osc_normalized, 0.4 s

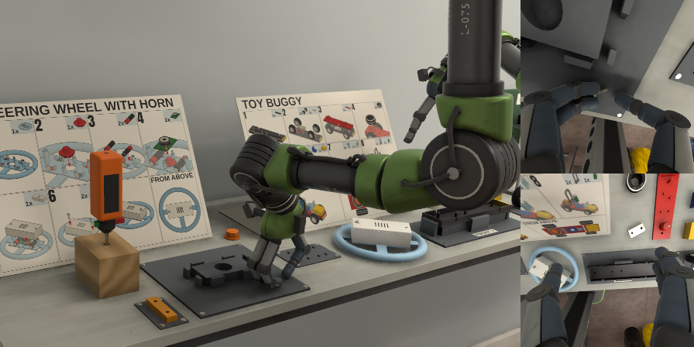R 618 -139 193, 14 5 -99, 30 -95 0, 126, tips 0 -75 146, 12 74 147, -12 74 147. L 339 308 2, 0 -1 -100, 48 -88 1, 18, tips 0 18 129, 12 -17 131, -12 -17 130. Base. Camera -691 721 524, 90 -32 -28, -31 -95 7

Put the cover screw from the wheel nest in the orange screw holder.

[0.000, 0.000, 0.000, 0.000, 0.000, 0.000, -1.00, 0.000, 0.000, 0.000, 0.000, 0.000, 0.000, 0.000, 0.000, 0.000, -0.006, 0.006, 0.063, 0.006, -0.011, -0.056, 0.71, 0.000, 0.000, 0.000, 0.000, 0.000, 0.000, 0.000, 0.000, 0.000, 0.000, 0.000, 0.000]
